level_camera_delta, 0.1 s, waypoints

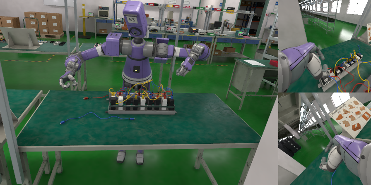R -375 505 1150, 63 41 -67, -73 0 -68, 11, tips 17 29 107, 18 65 108, 7 43 74, -10 40 66. L 272 414 1262, -56 82 8, 12 -2 99, 9, tips 17 -30 107, 18 -64 108, 6 -43 74, -10 -40 66. Base. Camera 692, 3 40 91, 100 -7 0

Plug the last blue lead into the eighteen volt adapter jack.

R495520480518529499499t500501500i500499500m500500500r500500499 L500500500500501500501t500500500i500500500m500500500r500500500 B500500500
